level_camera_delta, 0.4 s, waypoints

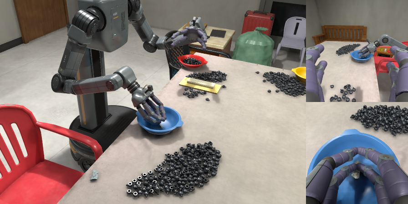R 49 794 1095, 66 64 -40, -53 0 -85, 0, tips 22 -4 177, 22 8 178, -22 5 176, -22 -8 176. L 207 567 1497, -28 7 -96, -96 2 28, 151, tips 22 88 176, 22 -88 176, -22 -88 176, -22 88 176. Camera 846, 1 54 84, 100 -2 0

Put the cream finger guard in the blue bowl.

R500508500500500500500t500492497i500501495m500504497r500498498 L500500500
